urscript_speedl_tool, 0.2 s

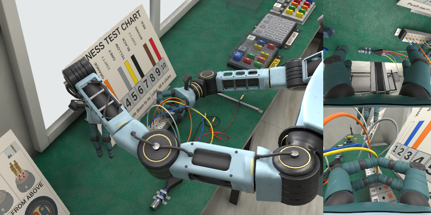R 11 1041 1038, -74 0 -67, -67 0 74, 0, tips 19 -6 108, 19 6 109, -19 5 109, -19 -4 109. L -115 948 857, 34 94 -4, 33 -8 94, 112, tips 19 66 131, 19 -66 131, -19 -66 131, -19 66 131. Base. Camera 1121, 1 70 71, 100 -1 0

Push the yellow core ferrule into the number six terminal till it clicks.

speedl(in_tool([0.000, 0.000, 0.000, 0.00, 0.00, 0.00]), a=5) # right
rq_move(204) # right
set_thumb([0.000, -0.127, 0.054]) # right
set_index([0.000, 0.165, 0.089]) # right
set_middle([0.000, 0.160, 0.085]) # right
set_ring([0.000, -0.165, 0.085]) # right
speedl(in_tool([0.000, 0.000, 0.000, 0.00, 0.00, 0.00]), a=5) # left
rq_move(0) # left
set_thumb([0.000, 0.000, 0.000]) # left
set_index([0.000, 0.000, 0.000]) # left
set_middle([0.000, 0.000, 0.000]) # left
set_ring([0.000, 0.000, 0.000]) # left
set_base([0.000, 0.000, 0.00])
